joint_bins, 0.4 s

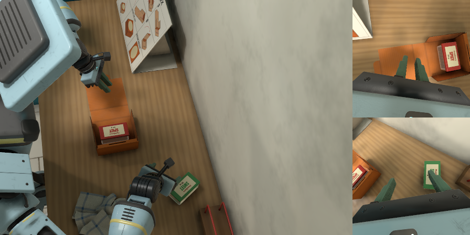R joints 74 57 -75 114 -124 41 18, 510 -180 898, 49 49 -72, 69 -72 -2, 85. L joints 111 62 -124 135 -144 52 69, 407 225 886, 47 -20 -86, -42 -91 -1, 20. Torso joints 466. Base. Camera 246 -793 2281, 22 49 -84, 95 -30 7

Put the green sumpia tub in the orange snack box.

118 113 137 98 93 138 170 197 144 148 116 119 159 107 75 0 128 128 128 128
